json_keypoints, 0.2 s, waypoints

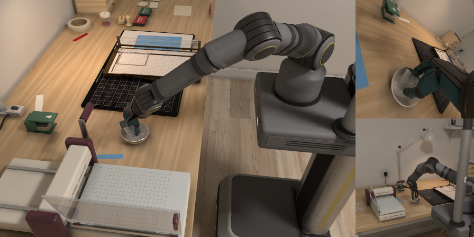R 562 122 43, 1 1 -100, 62 -78 -1, 41, tips 13 13 104, 18 65 105, 3 68 105. Camera 326 838 770, 9 -73 -68, -99 -13 0
{"arm": {"points": [561.1, 120.2, 162.6, 543.0, 145.6, 42.9, 580.8, 98.2, 42.4], "thumb": [12.8, 13.2, 104.2], "index": [18.1, 65.2, 105.0], "middle": [3.5, 67.5, 104.9]}}

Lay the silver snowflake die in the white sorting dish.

{"arm": {"points": [561.1, 120.0, 151.9, 547.9, 139.6, 32.0, 576.2, 104.1, 31.7], "thumb": [13.3, 17.7, 103.7], "index": [18.0, 62.1, 104.8], "middle": [3.4, 65.5, 104.4]}}
